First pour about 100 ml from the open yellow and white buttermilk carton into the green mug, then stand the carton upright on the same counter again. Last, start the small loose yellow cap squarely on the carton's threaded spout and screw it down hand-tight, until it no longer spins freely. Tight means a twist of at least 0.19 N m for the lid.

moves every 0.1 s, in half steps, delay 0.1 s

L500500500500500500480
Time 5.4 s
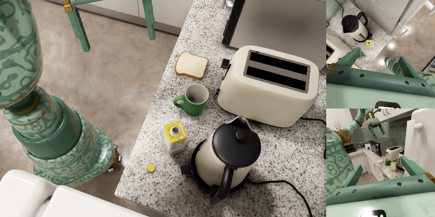C563 R407599268572507569569491428110e317629269 L477592330515590459402508483110e486556421

L509504497497496501500
R499498502 L525510493494490498500
L544522489491482499500
L564532486487474498500
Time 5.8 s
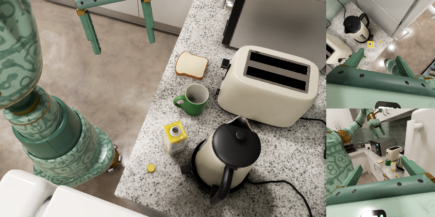C563 R407599268572507569569491428110e317629269 L481594329517589457403508478090e487558421

L579540484482468497500
L585548483481468496500e514568507
L585558486480470494500e496522517
L583564489480472491500
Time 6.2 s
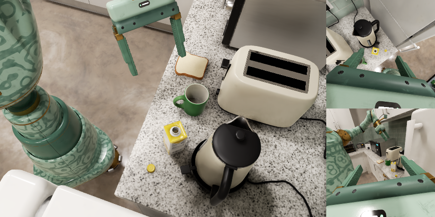C563 R408599268572507569569491428110e317629269 L497603325528583451410505457090e491571421

L578572493481476489500
L571580496481480489500
L558590497481488489500
L541596497481496489500
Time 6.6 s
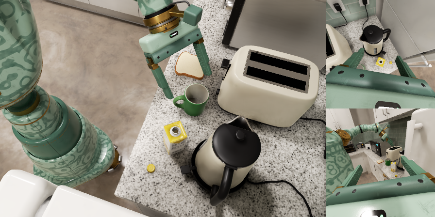C563 R407599268572507569569491428110e317629269 L513619323541573446418503442090e490571424

L518600498485504490500
L496602499488512492500
L474604502491518496500
L458602505494524501500
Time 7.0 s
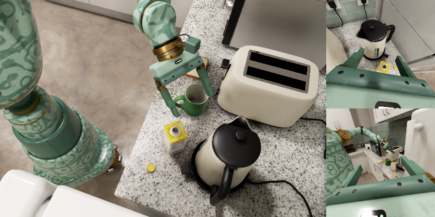C563 R407599268572507569569491428110e317629269 L516641322543565437416503446090e491576423

L451590507498524503500
L453570509499522502500
L463548508501516503500
L477528506501510503500
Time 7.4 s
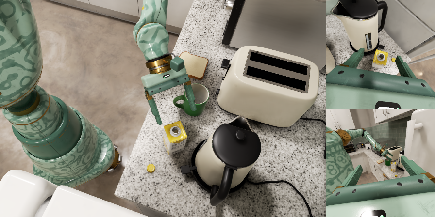C563 R407599268572507569569491428110e317629269 L506658323531564430408501460090e492581421

L489514502500506500500
hold
hold
hold
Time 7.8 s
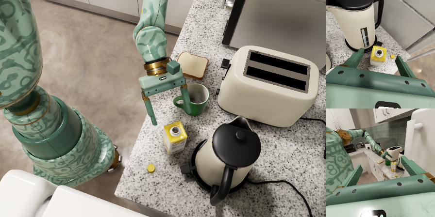C563 R407599268572507569569491428110e317629269 L504661323528564429407500463090e493583421

L499498502
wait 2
L501502498500500500495
L504518491
L509540480
L515566471
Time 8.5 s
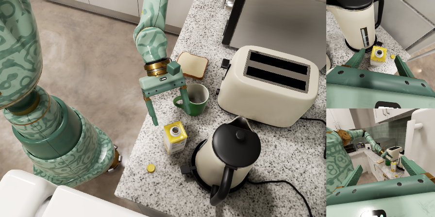C563 R407599268572507569569491428110e317629269 L505662322528564429407500463085e493584420

L517584468
R500500500 L513596477
L506598492500500500500
L500584500
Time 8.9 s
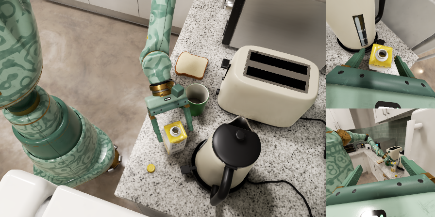C563 R408599267572507569569491428110e317629269 L508679316528564429407500464085e494599413

L499564502
L499542502500500500500
L499528502
hold
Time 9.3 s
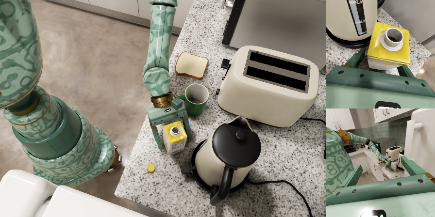C563 R407599268572507569569491428110e317629269 L508694316527564428407500464085e493610409

hold
hold
hold
L500500500
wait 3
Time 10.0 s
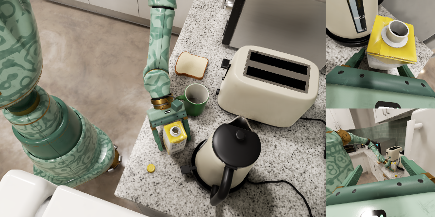C563 R407599268572507569569491428110e317629269 L508695316528564428407500464085e492611409

L499498502500500500466
hold
hold
L500500500
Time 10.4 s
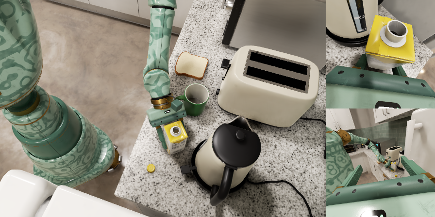C563 R407599268572507569569491428110e317629269 L508695316527564428407500464056e492611409

L500488500500498500500
L500470500499496502500
L503454499496490502500
L505452503491480506500
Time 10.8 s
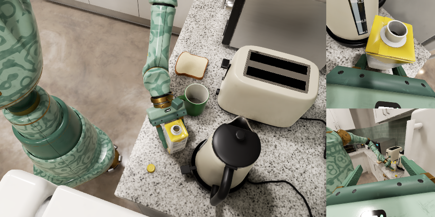C563 R408599267572507569569491428110e317629269 L508692316528564429408499462056e493609409

L505462506489474509500
L507478507489470509500
L509490508489470509500
L509492508489468509500
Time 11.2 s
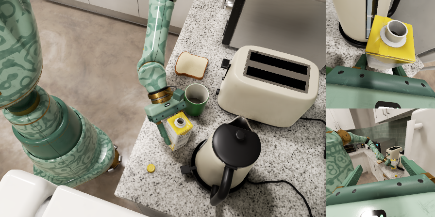C563 R407599268572507569569491428110e317629269 L510686317538562431417489445056e493606411

L508492510488468511500
L506492509489468512500
L508494510490470510500
L508494510489470509500
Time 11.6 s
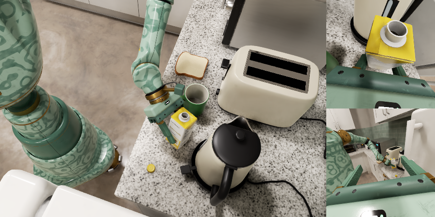C563 R407599268572507569569491428110e317629269 L512685319549560437434478428056e493608412

L508494510489468509500e499508494
L508492510489468509500e500508493
L506492509489472509500
L504496508492478509500
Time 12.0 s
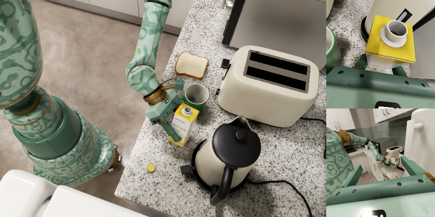C563 R408599268572507569569491428110e317629269 L514684321558559444454467418056e492610411

L503496507494484505500
L501496506496490502500
hold
L498496499500498500500
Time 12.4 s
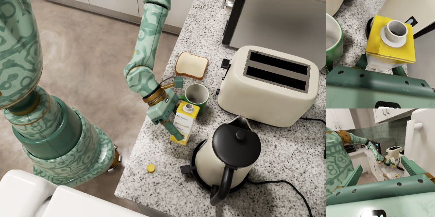C563 R408599268572507569569491428110e317629269 L515684322561559448464462415056e492611411

hold
L499496502
hold
hold
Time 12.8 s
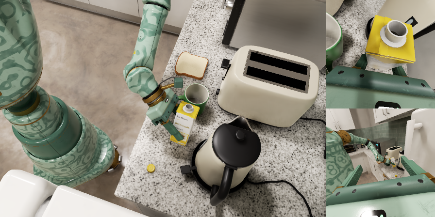C563 R408599267572507569569491428110e317629269 L514684322561560448465462414056e492611410

hold
hold
hold
hold
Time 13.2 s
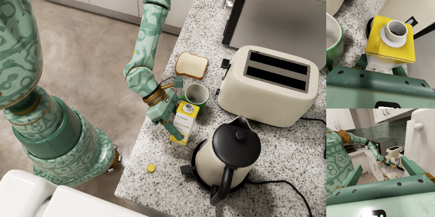C563 R408599267572507569569491428110e317629269 L514684322561560448465462414056e492611411

hold
L498494499493498503500
L497490498485496507500
L497486498478494511500
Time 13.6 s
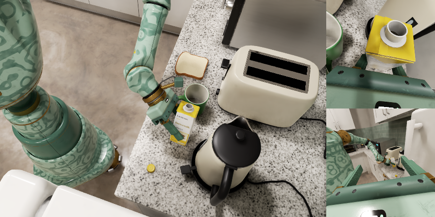C563 R408599267572507569569491428110e317629269 L514684322561559447466459415056e492611411

L497484501473492515500
L499484502470492518500
L501482503469492517500
L499480504470492518500
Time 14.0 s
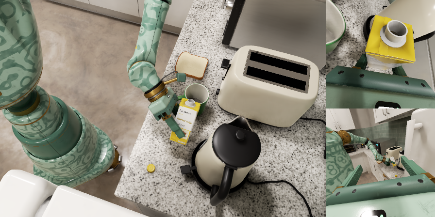C563 R408599268572507569569491428110e317629269 L514681322557555439477439424056e492608413

L501480506469494520500
L502480508469494520500
L502480511472494519500
L502480511471494521500
